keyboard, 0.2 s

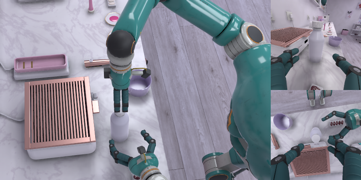R -6 1053 735, 0 100 -1, 6 -1 -100, 63, tips 0 -41 146, 12 40 147, -12 40 147. L 23 1194 667, -40 26 88, 91 0 42, 91, tips 0 55 146, 12 -54 147, -12 -54 147. Camera 1278, 3 81 59, 100 -4 0

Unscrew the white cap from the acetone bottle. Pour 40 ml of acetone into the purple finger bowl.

R> f25 w1 x9 thumb 0 5 0 index 0 -6 0 middle 0 -6 0 L> a9 f6 w18 x11 thumb 0 -6 0 index 0 5 0 middle 0 5 0
